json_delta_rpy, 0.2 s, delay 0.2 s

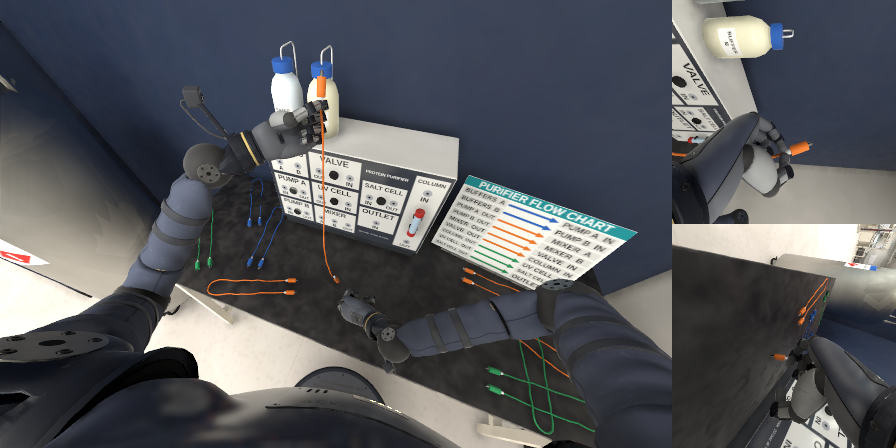R 392 -3 75, 84 -5 -54, -10 96 -24, 21, tips 16 22 107, 17 72 107, 6 44 74, -10 40 66, -22 39 60. L 499 102 597, 5 -87 49, -91 16 38, 0, tips 18 -37 106, 19 -53 108, 6 -45 65, -10 -43 57, -22 -41 52. Base. Head 11 52. Camera 124 14 763, 61 12 -78, 19 -98 0

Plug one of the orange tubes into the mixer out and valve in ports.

{"right": {"grip": 0.21}}
